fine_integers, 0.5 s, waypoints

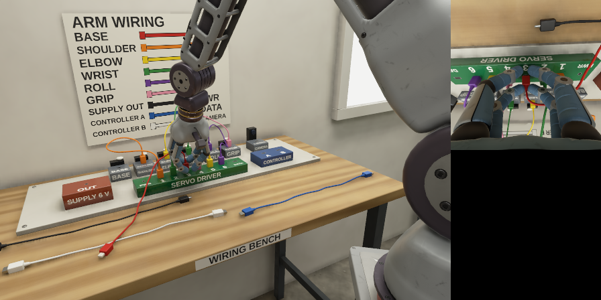R 774 -359 73, 23 -27 -94, 77 64 0, 7, tips 18 -12 147, 18 11 147, -18 11 146, -18 -10 146. Camera 481 345 376, 24 -91 -34, -97 -24 -4
77372,-35855,7326,11986,25411,-2107,668,1842,-1161,14659,1842,1107,14654,-1842,1110,14646,-1842,-1035,14606

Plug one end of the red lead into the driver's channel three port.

77328,-35801,5512,11997,25470,-2088,709,1842,-1165,14663,1842,1151,14670,-1842,1156,14692,-1842,-1342,14709
